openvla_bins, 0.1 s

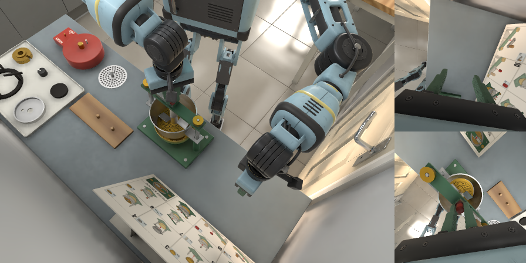R -70 -94 763, -2 44 90, -94 30 -17, 17. L 141 138 748, -2 43 90, -65 68 -34, 60. Base. Camera 884, 3 -43 -90

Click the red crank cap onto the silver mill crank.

128 129 130 128 128 128 0 128 128 128 128 128 128 138 128 128 128
